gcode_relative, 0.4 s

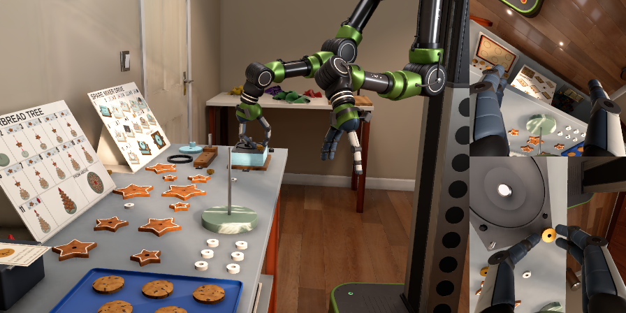R 553 60 942, -31 4 -95, -94 13 31, 23, tips 0 -21 145, 12 20 147, -12 20 146. L 337 447 983, 0 0 -100, -39 92 0, 126, tips 0 75 145, 12 -74 147, -12 -74 147. Base. Camera 574 1664 1302, 4 -97 -25, -100 -4 1

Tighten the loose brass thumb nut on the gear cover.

T1 G91 G1 X0.8 Y1.6 Z0.3 A-0.2 B-0.2 C15.1 S23.3
T2 G91 G1 X0.0 Y0.4 Z-0.2
